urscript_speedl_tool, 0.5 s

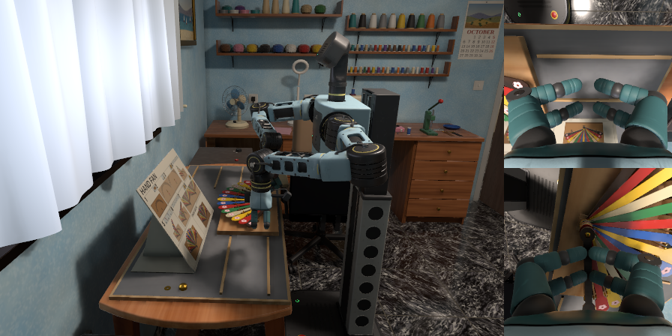R 59 583 1382, -9 100 -3, -95 -10 -30, 1, tips 19 -9 108, 19 8 108, -19 9 108, -19 -9 108. L 30 549 1016, 0 100 0, -3 0 -100, 13, tips 19 15 109, 19 -15 109, -19 -15 109, -19 15 109. Base. Camera 662, 0 32 95, 100 -1 0

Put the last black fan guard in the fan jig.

speedl(in_tool([-0.001, 0.000, 0.009, 0.00, 0.00, 0.00]), a=5) # right
rq_move(255) # right
set_thumb([0.000, 0.000, 0.000]) # right
set_index([0.000, 0.000, 0.000]) # right
set_middle([0.000, 0.000, 0.000]) # right
set_ring([0.000, 0.000, 0.000]) # right
speedl(in_tool([0.000, 0.000, 0.000, 0.00, 0.00, 0.00]), a=5) # left
rq_move(225) # left
set_thumb([0.000, 0.000, 0.000]) # left
set_index([0.000, 0.000, 0.000]) # left
set_middle([0.000, 0.000, 0.000]) # left
set_ring([0.000, 0.000, 0.000]) # left
set_base([0.000, 0.000, 0.000])
